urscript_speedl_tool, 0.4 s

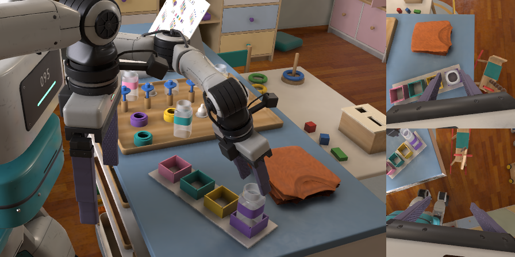R -118 437 546, 0 100 0, -6 0 -100, 128. L 170 623 812, 34 91 23, 56 0 -83, 58. Base. Camera 760, 3 52 85, 100 -5 0

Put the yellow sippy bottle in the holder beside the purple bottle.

speedl(in_tool([0.000, 0.000, 0.000, 0.00, 0.00, 0.00]), a=5) # right
rq_move(0) # right
speedl(in_tool([0.112, -0.181, 0.003, 0.00, 0.01, -0.02]), a=5) # left
rq_move(139) # left
set_base([0.000, 0.000, 0.000])
